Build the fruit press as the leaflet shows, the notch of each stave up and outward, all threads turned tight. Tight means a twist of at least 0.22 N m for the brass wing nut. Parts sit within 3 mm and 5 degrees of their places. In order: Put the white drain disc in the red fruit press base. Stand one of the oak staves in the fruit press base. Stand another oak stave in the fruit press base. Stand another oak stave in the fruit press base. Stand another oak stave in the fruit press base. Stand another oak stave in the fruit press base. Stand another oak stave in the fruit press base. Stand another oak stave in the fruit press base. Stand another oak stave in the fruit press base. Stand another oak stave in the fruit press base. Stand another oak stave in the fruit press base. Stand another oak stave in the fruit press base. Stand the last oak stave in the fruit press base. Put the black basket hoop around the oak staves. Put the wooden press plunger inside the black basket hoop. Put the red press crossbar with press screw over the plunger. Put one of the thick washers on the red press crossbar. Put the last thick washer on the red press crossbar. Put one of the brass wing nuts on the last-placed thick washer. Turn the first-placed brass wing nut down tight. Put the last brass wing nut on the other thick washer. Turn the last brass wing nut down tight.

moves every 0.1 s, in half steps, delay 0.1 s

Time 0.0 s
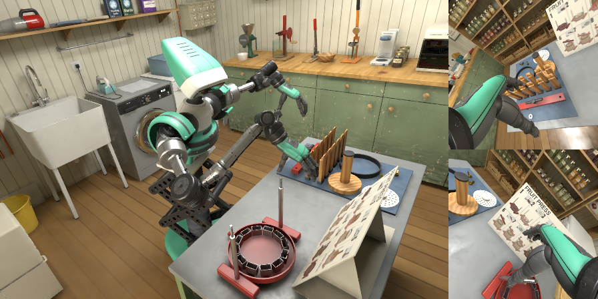C530 R550639441499600500592501460096t515488623i521606624m504606625r487607622l472604602e461634420 L565628540500600500409500541096t515512623i521394624m504394625r487393622l472396602e542615628

hold
R486502490500498500500
R462506472500496500500
R435514453500494498500
R411526435498490498500
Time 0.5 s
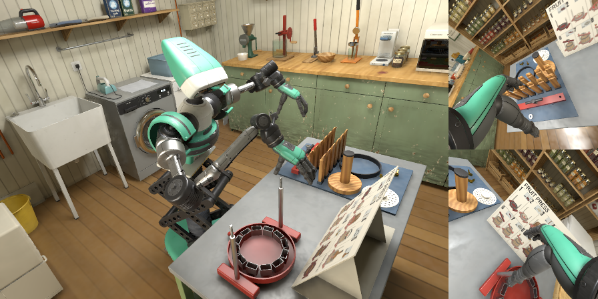C530 R543641436500600500593500462096t515488623i521606624m504606625r487607622l472604602e451634417 L566629540500600500409500541096t515512623i521394624m504394625r487393622l472396602e542615628

R401540431498488496500
R401550437500486496500 L498498500
R407560449500484498500
R414574461498484500500
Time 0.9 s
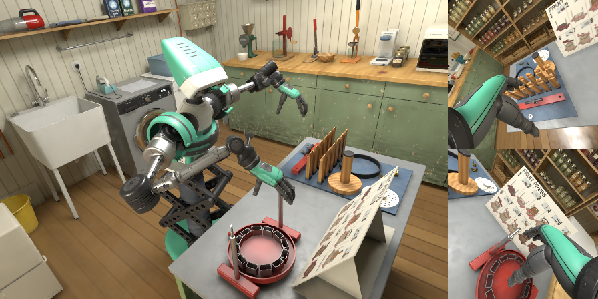C530 R524650424503600500596497471096t515488623i521606624m504606625r487607622l472604602e424628415 L565628539500600500409500541096t515512623i521394624m504394625r487393622l472396602e542615628

R416588475500486500500
R416596487500486502500e425404553
R416598505500488502500e451438545
R418598527502492502500
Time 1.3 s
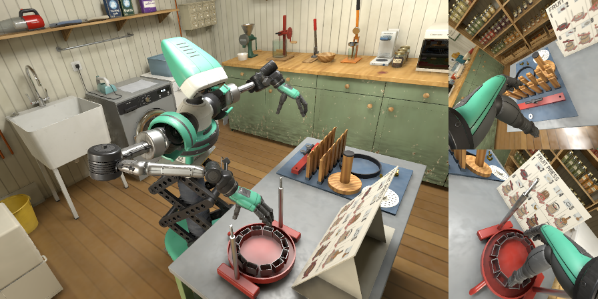C530 R504672420502600499598498482096t515488623i521606624m504606625r487607622l472604602e398600428 L565628540500600500409500541096t515512623i521394624m504394625r487393622l472396602e542615628

R424590541502496504500
R439574545
R458552537500498502500
R478526518
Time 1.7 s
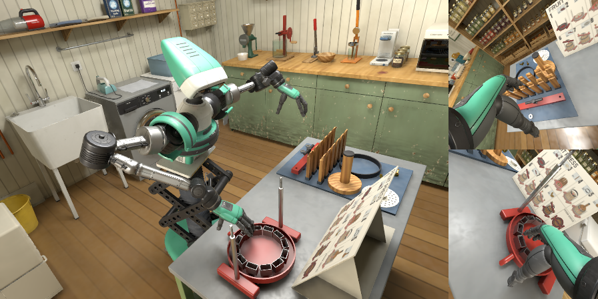C530 R491687428500600500599500484096t515488623i521606624m504606625r487607622l472604602e395595432 L565628540500600500409500541096t515512623i521394624m504394625r487393622l472396602e542615628

R492508506
Ri502498501
Rm501495501
Ri502497501 B500500498
Ri503497501m502494501 B500501491
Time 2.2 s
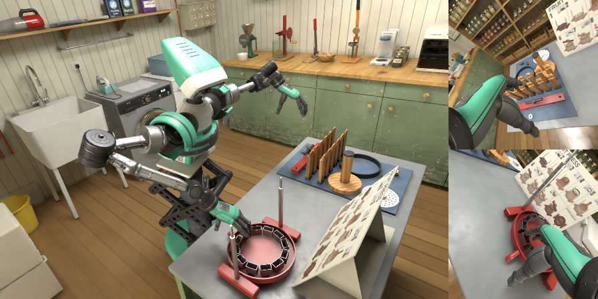C530 R490688429501600500599499484096t515488623i520608623m503610624r487607622l472604602e393595433 L565628540500600500409500541096t515512623i521394624m504394625r487393622l472396602e542615628

Ri503496502m502493502 B501501479
Rm502492502 B501501466
R498506500i500497501m501489502 B501502455
Rm501488502 B502503445
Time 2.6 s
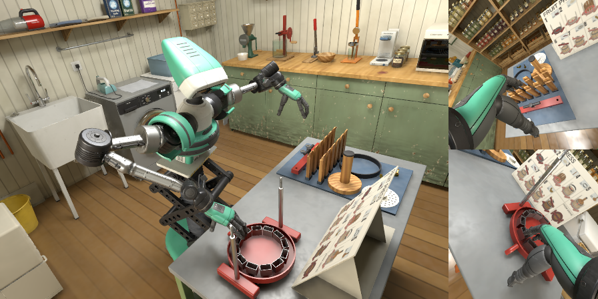C530 R482688427502600500597498477096t515488623i523608623m506615624r487607622l472604602e384595438 L565628531500600499412500548096t515512623i521394624m504394625r487393622l472396602e550615619

Rm498478505 B503503436
Ri498498501m499481504 B502503430
Ri499501500m499498501 B502503426
Rm499506499 B503503423
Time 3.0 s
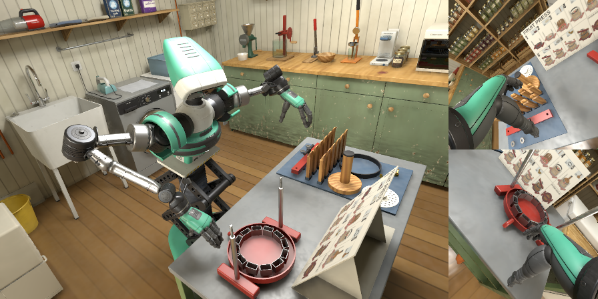C530 R459689422500600500591500459096t515488623i522604625m505599626r488607622l472604602e365595452 L561628508500600500423500564096t515512623i521394624m504394625r487393622l472396602e564615596

B503504422
Ri500501500m500504499 B503504424
B503503428
B503503433
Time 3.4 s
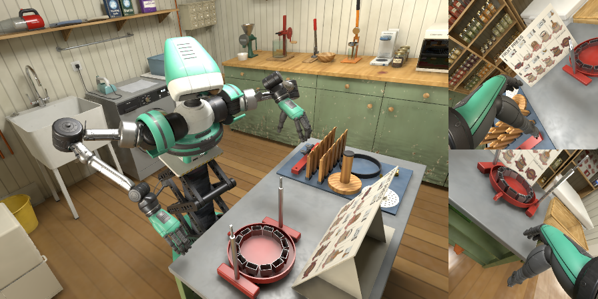C530 R433689422500600500579500439096t515488623i521605624m504606625r488607622l472604602e348595472 L552628483500600500439500580096t515512623i521394624m504394625r487393622l472396602e574615568

B502503441
B501502450
B501501461
B501501473
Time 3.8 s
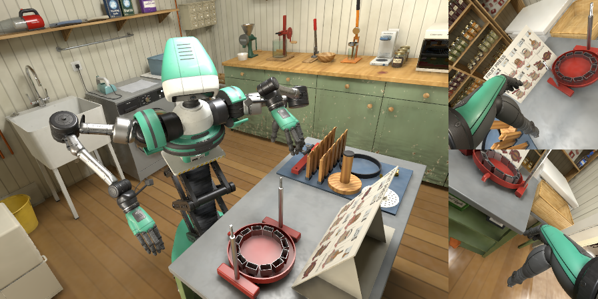C530 R413689426500600500568500427096t515488623i521605625m504606625r488607622l472604602e339595488 L541628466500600500454500589096t515512623i521394624m504394625r487393622l472396602e577615548

B501501486
hold
hold
hold
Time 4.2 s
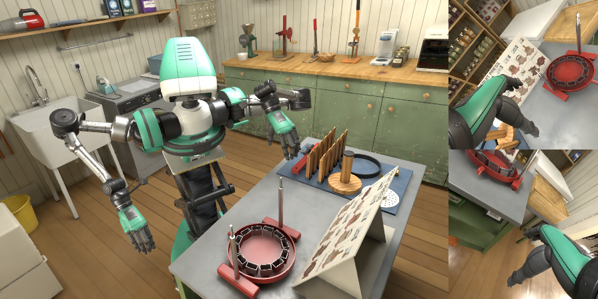C530 R409689427500600500565500424096t515488623i521605625m504606625r488607622l472604602e338595491 L538628462500600500457500590096t515512623i521394624m504394625r487393622l472396602e577615545

hold
hold
hold
hold
hold
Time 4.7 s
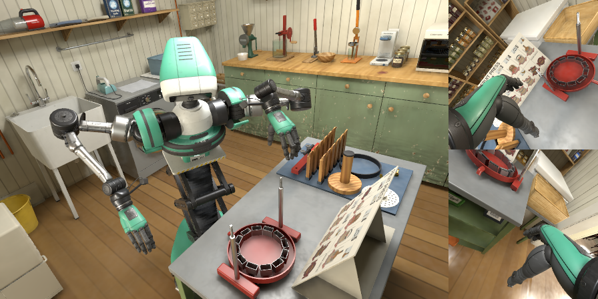C530 R409689427500600500565500424096t515488623i521605625m504606625r488607622l472604602e338595491 L538628462500600500457500590096t515512623i521394624m504394625r487393622l472396602e577615545

Li501500500r500508501l500501501
Li502500500m501500500r500538496l502520507
Li502500500m502500500r502563471l505552498
Lr502553450l507562471
Lr502525452l505540452
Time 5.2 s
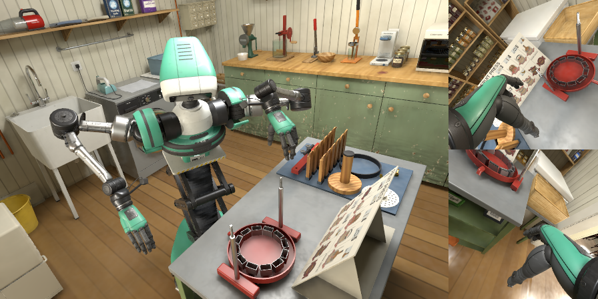C530 R409689427500600500565500424096t515488623i521605625m504606625r488607622l472604602e338595491 L538628462500600500457500590096t515512623i523395624m505394625r488448605l475436607e577615545

Lr501504474l502513464
Ll500500483
Lr500500498l500499495
L516502504500496500500t500495501i501509501m500506500r500500498
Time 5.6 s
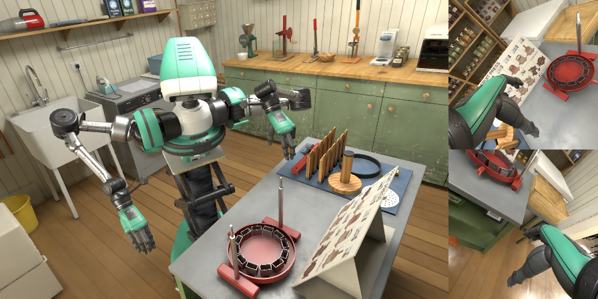C530 R409689427500600500565500424096t515488623i521605625m504606625r488607622l472604602e338595491 L538628462500600500457500590096t515512623i523394624m506394625r490460568l478462562e577615545

L544506507500490500500t500489501i501514501m500511500
L576514513502480502500t500489501i500514500m500512500
L600524519502466502500t500487500i500510500m500512500
L614532521504454502500t500495500m500505500
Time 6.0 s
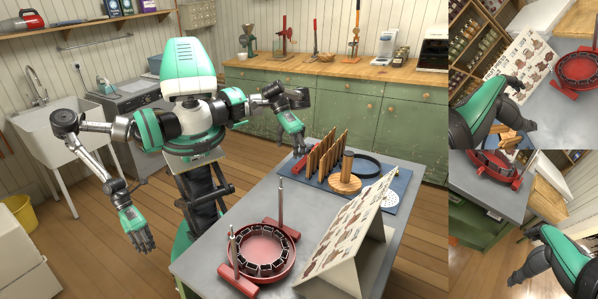C530 R409689427500600500565500424096t515488623i521605625m504606625r488607622l472604602e338595491 L553631465499600500444499583075t515499624i524411625m506407625r490460566l478461560e578617553

L618536521504446504500t500495500m500505500
L618536521504442504500t500496500i500502500m500502500l501500499
L618538521504438504500t500487500i499506500m500506500r500499498l501500498
L618540521504436502500t500498500i500501500m500501500r500499500l501500500e500504508
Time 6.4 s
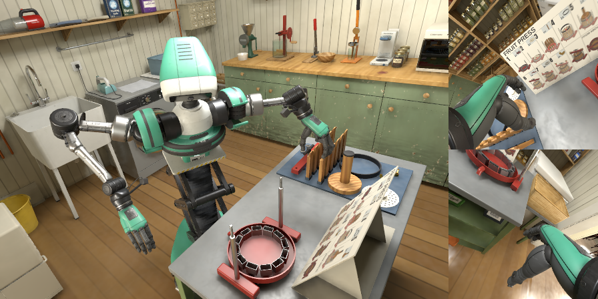C530 R409689427500600500565500424096t515488623i521605625m504606625r488607622l472604602e338595491 L575638468495600502418495558066t515494624i524414625m506412625r490460566l479461560e578619559

L618540521504434502500i500498500m500501500r500500501e500500496
L616538521502436500500l500500501
L614542519500438498500
L614546519500440496500
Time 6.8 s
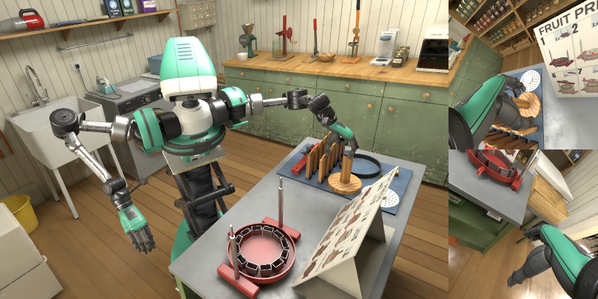C530 R409689427500600500565500424096t515488623i521605625m504606625r488607622l472604602e338595491 L600647472492600501401492514064t515492624i524414625m506413625r490460566l479461560e578620559

L614546517500444494500
L610550513502452492500
L608558507502462492500
L598566495502474492500
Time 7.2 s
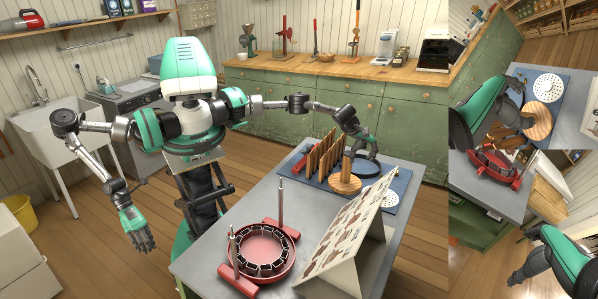C530 R409689427500600500565500424096t515488623i521605625m504606625r488607622l472604602e338595490 L627659476496600499404496473064t515493624i524414625m506413625r490460566l479461560e578623550

L584576479500488492500
L566580465e491518436
L549580457500500494500e485518430
L530566462
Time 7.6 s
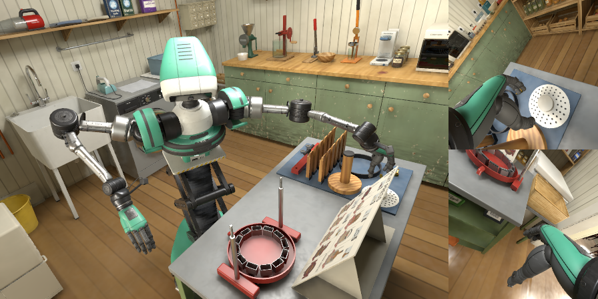C530 R409689427500600500565500424096t515488623i521605625m504606625r488607622l472604602e338595491 L641674471498600500405498468064t515493624i524414625m506413625r490460566l479461560e577627540

L512548478
L502526492
hold
hold
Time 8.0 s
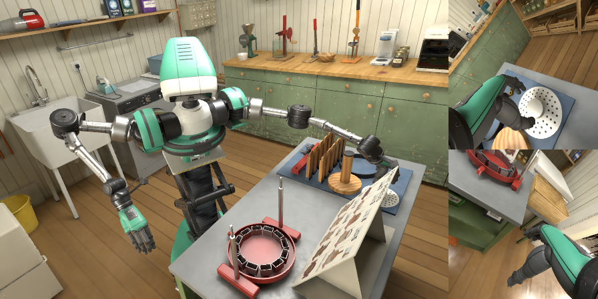C530 R409689427500600500565500424096t515488623i521605625m504606625r488607622l472604602e338595491 L644683467500600500405500468064t515493624i524414625m506413625r490460566l479461560e574630532

L498500500
hold
L500500500
hold
hold
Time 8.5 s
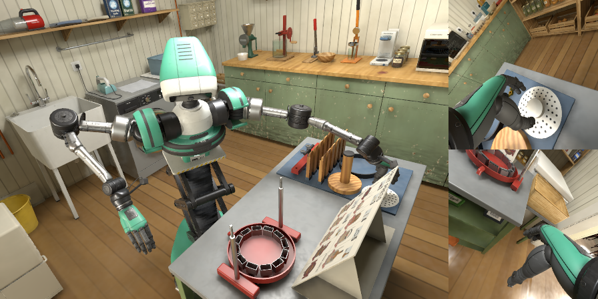C530 R409689427500600500565500424096t515488623i521605625m504606625r488607622l472604602e338595491 L644683467500600500405500468064t515493624i524414625m506413625r490460566l479461560e574630533

L498526500
L496554500
L498560500
L500546500t500497500i500502500m500503500
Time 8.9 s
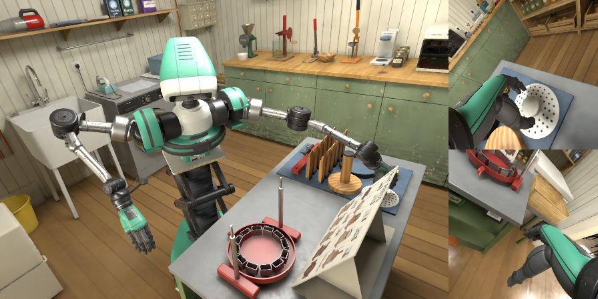C530 R409689427500600500565500424096t515488623i521605625m504606625r488607622l472604602e338595491 L643690467500600500405500468064t515493624i524414625m506413625r490460566l479461560e574632532

L500526500t500495500i500505500m500505500
Lt500495500
Lt500495500i500505500m501505500
Lt500496500i500505500m501505500
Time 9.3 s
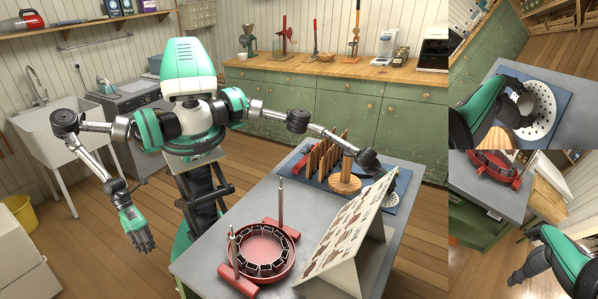C530 R409689427500600500565500424096t515488623i521605625m504606625r488607622l472604602e338595491 L643695467500600500405500468054t515488624i524419625m506419625r490460566l479461560e573635531

Lt500496500i500505500m500505500
Lt500501500i500505500m500505500
Li500505500m500505500
Li500505500m500500499
Lt500495500i500501500m500501500
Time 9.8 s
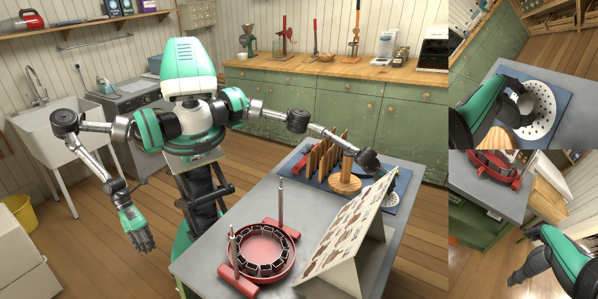C530 R409689427500600500565500424096t515488623i521605625m504606625r488607622l472604602e338595491 L643695467500600500405500468048t515488624i524425626m507424626r490460566l479461560e573635531

Lt500487499i500502499m500504499r500500498l500500498
Lt501481497i499506498m500508498r500500497l501500497
L500496500t501482497i499508498r500500497
L500474500t501482497i499510499m499510498r500500497l501499497
